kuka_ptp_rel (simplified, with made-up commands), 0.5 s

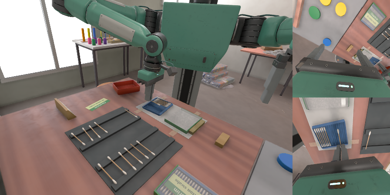R joints 105 33 -112 127 -88 74 19, 419 -109 45, 0 -5 -100, 96 -29 1, 4. L joints 104 47 -89 97 101 -99 51, 598 258 212, 0 0 -100, 0 -100 0, 110. Torso joints 511. Camera 946 56 351, -83 -28 -49, -35 94 6

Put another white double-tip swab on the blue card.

R: PTP_REL {A1 -2.24, A2 -3.78, A3 -1.06, A4 2.68, A5 -3.77, A6 -1.48, A7 6.10}
R: GRIP(6.5)
